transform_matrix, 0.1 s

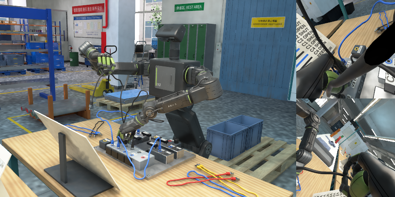R 577 77 430, 18 55 -82, -12 84 54, 0, tips 18 35 107, 22 52 109, 6 45 63, -10 43 56, -22 42 51. L 490 113 91, -12 -20 -97, -72 69 -5, 3, tips 15 -40 123, 23 -53 124, 6 -62 125, -10 -40 64, -21 -39 57. Base. Camera 1316 1103 612, -68 -70 -23, -72 69 3
right matrix: -0.976 -0.117 0.182 0.577 0.001 0.837 0.548 0.077 -0.217 0.535 -0.817 0.430; gripper: 0.000; thumb: 0.018 0.035 0.107; index: 0.022 0.052 0.109; middle: 0.006 0.045 0.063; ring: -0.010 0.043 0.056; little: -0.022 0.042 0.051
left matrix: -0.681 -0.722 -0.123 0.490 -0.694 0.690 -0.204 0.113 0.232 -0.054 -0.971 0.091; gripper: 0.003; thumb: 0.015 -0.040 0.123; index: 0.023 -0.053 0.124; middle: 0.006 -0.062 0.125; ring: -0.010 -0.040 0.064; little: -0.021 -0.039 0.057
base: 0.000 0.000 0.000

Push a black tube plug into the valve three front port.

right matrix: -0.976 -0.118 0.182 0.577 0.001 0.837 0.548 0.077 -0.217 0.535 -0.817 0.430; thumb: 0.018 0.043 0.103; index: 0.021 0.044 0.104; ring: -0.010 0.042 0.056; little: -0.021 0.041 0.051
left matrix: -0.682 -0.721 -0.122 0.490 -0.694 0.690 -0.205 0.113 0.232 -0.056 -0.971 0.089; gripper: 0.000; thumb: 0.017 -0.056 0.116; index: 0.022 -0.046 0.121; middle: 0.006 -0.053 0.121; ring: -0.010 -0.040 0.061; little: -0.020 -0.040 0.055
